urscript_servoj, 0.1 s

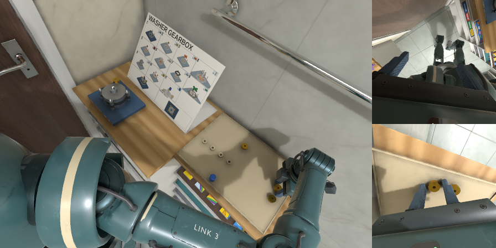R joints 102 116 -112 75 -92 78 -114, 147 -718 23, 1 0 -100, -96 27 -1, 37. L joints 167 54 -110 109 -33 115 -119, 241 243 453, 0 0 -100, 0 -100 0, 110. Torso joints 372. Base. Camera -56 -344 679, 57 -7 -82, -2 -100 8
servoj([1.7770, 2.0294, -1.9508, 1.3132, -1.6069, 1.3554, -1.9877]) # right
rq_move(169) # right
servoj([2.9064, 0.9411, -1.9248, 1.9097, -0.5743, 2.0134, -2.0773]) # left
rq_move(0) # left
set_torso([0.372])
set_base([0.000, 0.000, 0.0000])

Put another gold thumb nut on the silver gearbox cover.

rq_move(225) # right
set_base([0.000, 0.000, 0.0002])
